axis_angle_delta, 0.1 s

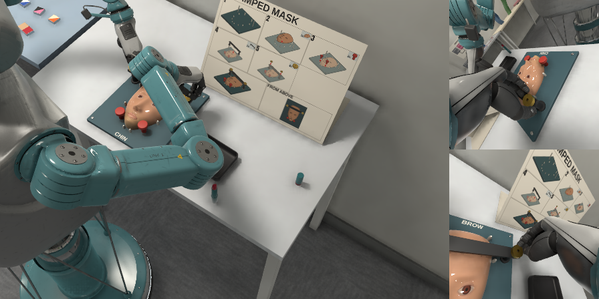R 494 -57 79, 2 0 -100, 96 -27 2, 0, tips 5 53 118, 22 57 126, 7 56 126. L 449 135 77, 0 0 -100, 22 97 0, 35, tips 15 -22 125, 24 -72 125, 6 -72 125. Base. Camera -46 -733 1154, 38 38 -84, 72 -69 2

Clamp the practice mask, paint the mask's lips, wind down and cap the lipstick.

right position: -0.5 0.6 -0.1; rotation: -0.08 0.69 0.72 1.0; thumb: 1.3 1.7 -0.9; index: -0.2 -1.8 -0.8; middle: -0.2 -1.8 -1.0
left position: 0.0 0.1 0.0; rotation: -0.77 -0.38 -0.51 0.2; gripper: 2.6; thumb: 0.0 -0.6 0.0; index: 0.0 0.5 0.0; middle: 0.0 0.4 0.0
base: 0.0 0.0 0.0
